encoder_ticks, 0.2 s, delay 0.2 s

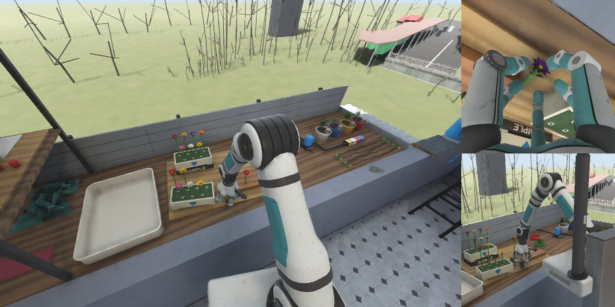R joints -11 36 112 -2 24 -64, 567 98 63, 12 1 -99, 23 97 4, 49, tips 0 -33 147, 32 -10 147, 19 26 146, -19 27 147, -32 -10 146. Torso joints 831. Base. Camera 25 174 864, 73 -12 -67, -16 -99 0
1920,2463,3325,2025,2325,1324,49,0,-33,147,32,-10,147,19,26,146,-19,27,147,-32,-10,146,831,0,0,2048

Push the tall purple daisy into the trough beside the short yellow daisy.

1920,2507,3316,2022,2289,1328,49,0,-32,147,32,-11,147,19,26,146,-19,26,147,-32,-10,146,831,0,0,2048
